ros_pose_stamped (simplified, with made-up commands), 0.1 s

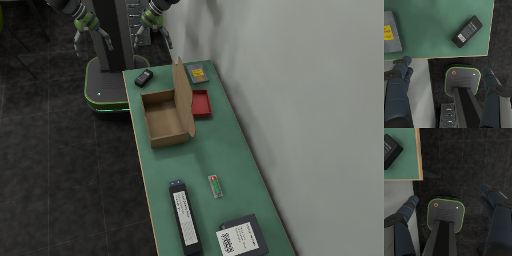R 451 2 108, 26 6 -97, 21 -98 0, 114, tips 0 -66 146, 12 65 147, -12 65 147. L 453 250 130, 17 0 -99, 0 -100 0, 126, tips 0 75 145, 12 -74 147, -12 -74 147. Base. Camera 1311 214 876, -49 16 -86, 15 98 10
right_pose: {position: {x: 0.4511, y: 0.0023, z: 0.1085}, orientation: {x: -0.986, y: -0.105, z: -0.131, w: 0.015}}
right_gripper: {position: 0.1140}
right_thumb: {thumb_x: 0.0000, thumb_y: -0.0661, thumb_z: 0.1458}
right_index: {index_x: 0.0115, index_y: 0.0650, index_z: 0.1466}
right_middle: {middle_x: -0.0115, middle_y: 0.0650, middle_z: 0.1466}
left_pose: {position: {x: 0.4526, y: 0.2497, z: 0.1300}, orientation: {x: 0.996, y: -0.002, z: 0.085, w: 0.001}}
left_gripper: {position: 0.1261}
left_thumb: {thumb_x: 0.0000, thumb_y: 0.0752, thumb_z: 0.1454}
left_index: {index_x: 0.0115, index_y: -0.0741, index_z: 0.1465}
left_middle: {middle_x: -0.0115, middle_y: -0.0741, middle_z: 0.1465}
base: {forward: 0.0000, left: 0.0000, turn_left: 0.000}

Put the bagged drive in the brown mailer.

right_pose: {position: {x: 0.4506, y: 0.0029, z: 0.1089}, orientation: {x: -0.986, y: -0.105, z: -0.131, w: 0.014}}
right_gripper: {position: 0.1138}
right_thumb: {thumb_x: 0.0000, thumb_y: -0.0664, thumb_z: 0.1458}
right_index: {index_x: 0.0115, index_y: 0.0646, index_z: 0.1465}
right_middle: {middle_x: -0.0115, middle_y: 0.0646, middle_z: 0.1465}
left_pose: {position: {x: 0.4515, y: 0.2501, z: 0.1305}, orientation: {x: 0.996, y: -0.002, z: 0.084, w: 0.000}}
base: {forward: 0.0090, left: -0.0087, turn_left: 0.043}
